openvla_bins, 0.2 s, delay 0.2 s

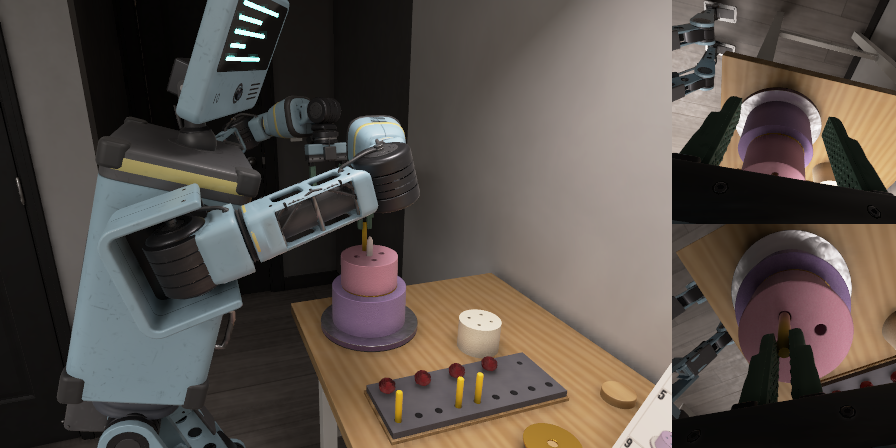R 69 -2 1106, 1 95 33, 99 -4 9, 11. L -21 -101 1282, 5 98 18, 96 -10 27, 70. Base. Camera 1478, -1 -95 -33

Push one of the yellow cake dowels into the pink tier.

128 128 128 128 128 128 19 128 128 128 128 128 128 162 128 128 128
